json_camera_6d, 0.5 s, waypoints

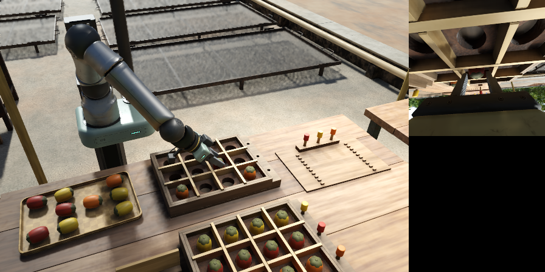R 46 81 1130, 65 45 62, -34 -56 76, 43. Base. Camera 802, -1 -81 -59
{"arm": {"position": [0.046, 0.081, 1.130], "rotation": [-0.683, 0.701, 0.206, -0.342, -0.556, 0.757], "gripper": 0.043}, "base": [0.000, 0.000, 0.000]}

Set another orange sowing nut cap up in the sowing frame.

{"arm": {"position": [-0.016, 0.068, 1.092], "rotation": [-0.855, 0.518, 0.022, -0.326, -0.571, 0.753], "gripper": 0.043}, "base": [0.000, 0.000, 0.000]}
